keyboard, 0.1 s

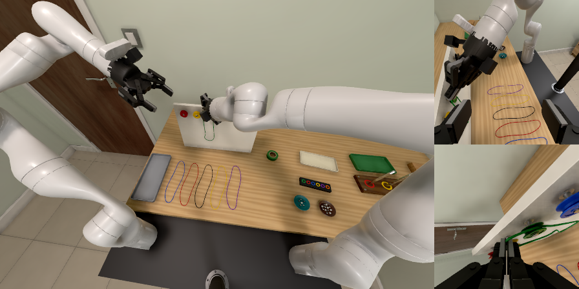R -45 380 484, -38 58 72, 48 79 -38, 1. L -175 269 394, 79 52 -31, -35 -2 -93, 85. Camera 700, 0 78 62, 100 0 0

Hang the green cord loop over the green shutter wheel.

R> a4 f7 q1 l1 x1
